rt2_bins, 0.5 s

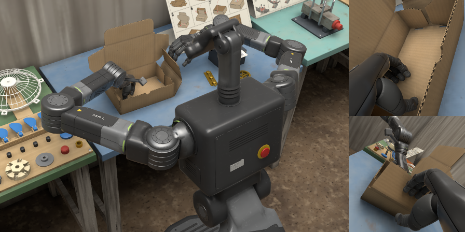R 536 -162 101, 4 56 -83, 7 83 56, 45, tips 14 17 125, 21 77 126, 4 77 125, -12 78 121, -28 79 109. L 540 72 17, 1 0 -100, -69 72 -1, 43, tips 15 -17 124, 21 -75 125, 4 -76 125, -12 -77 122, -27 -79 109. Base. Camera -655 684 1211, 59 -41 -69, -55 -84 3

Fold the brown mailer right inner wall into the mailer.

0 131 174 120 120 128 128 134 128 128 128 128 128 128 127 129 127 128 128 128 128 128 128 128 128 128 128 128 128 148 128 128 128 128 128 128 128 128 128 128 128 128 128 128 128 128 128 128
